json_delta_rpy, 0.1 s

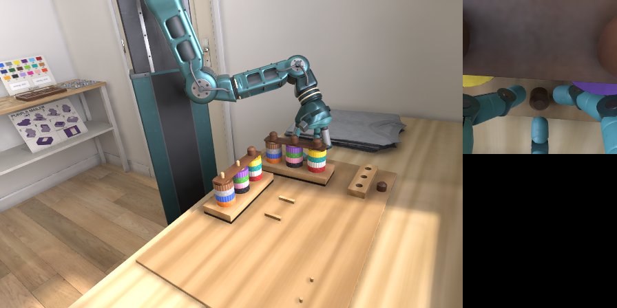R 232 346 36, 0 0 -100, -97 -23 0, 33, tips 0 -25 153, 21 12 153, -21 12 153. Base. Camera 893 -65 436, -87 22 -45, 29 95 -10

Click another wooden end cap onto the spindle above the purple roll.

{"arm": {"position": {"x": 0.0, "y": 0.1, "z": -2.4}, "grip": 0.21}}
